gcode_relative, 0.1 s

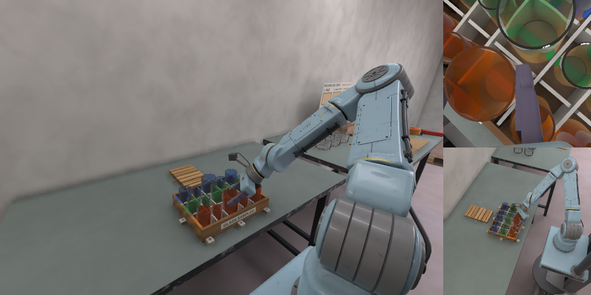R 458 -61 88, 46 54 -70, 76 -65 0, 64. Base. Camera -4 315 476, 76 -54 -35, -58 -82 1

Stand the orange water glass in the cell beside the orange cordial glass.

G91 G1 X0.6 Y-0.5 Z8.9
